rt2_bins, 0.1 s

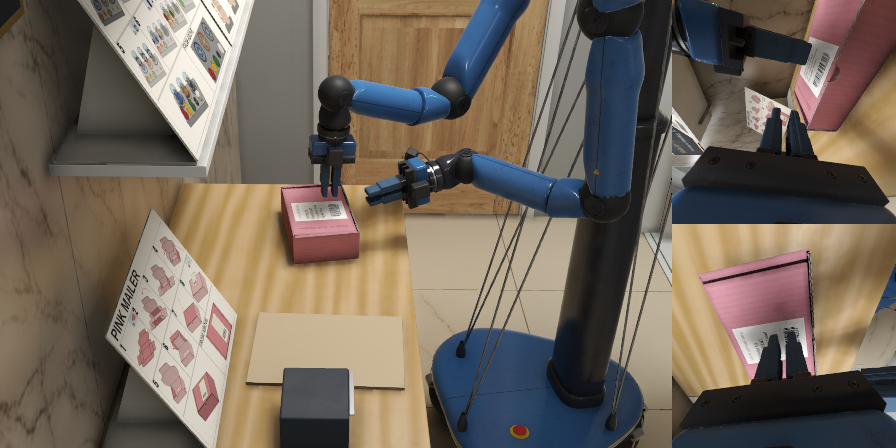R 549 -5 106, 7 5 -100, -100 -2 -7, 12. L 467 63 123, 97 20 -14, -14 0 -99, 12. Base. Camera 795 1629 1061, -13 -83 -53, -99 15 1

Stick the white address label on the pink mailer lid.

0 128 121 135 136 122 130 115 125 134 132 129 127 128 113 128 128 128
